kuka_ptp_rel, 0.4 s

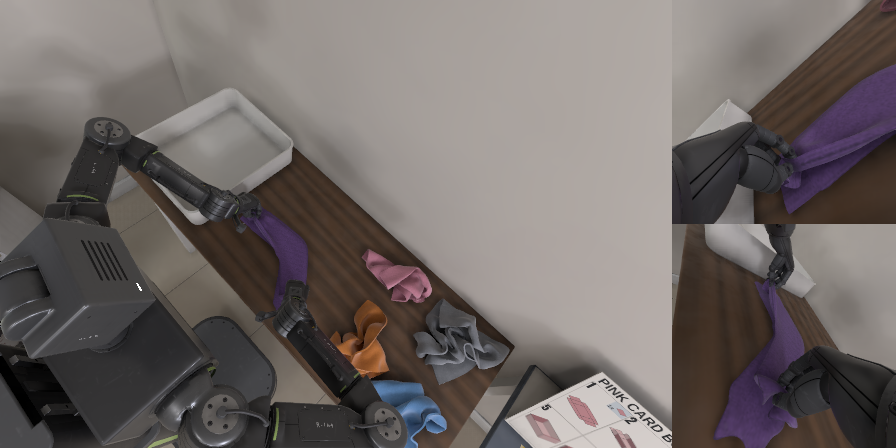R joints 63 52 -98 136 26 -59 58, 363 -80 834, 0 0 -100, 77 64 0, 0, tips 12 35 104, 18 48 105, 3 47 105, -10 42 103, -24 44 92. L joints 73 59 -104 126 26 -70 91, 452 202 834, 0 0 -100, -99 -10 0, 0, tips 14 -42 100, 25 -46 104, 4 -47 104, -10 -42 102, -23 -44 92. Torso joints 709. Base. Camera 180 -265 1828, 40 24 -89, 69 -71 13

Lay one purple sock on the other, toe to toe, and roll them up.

R: PTP_REL {A1 -1.01, A2 -0.11, A3 -0.32, A4 -0.13, A5 -1.44, A6 0.07, A7 0.43}
R: GRIP(0.2)
L: PTP_REL {A1 0.41, A2 0.04, A3 -1.67, A4 -0.06, A5 -1.02, A6 0.63, A7 1.08}
SET_torso({t1 1.2})
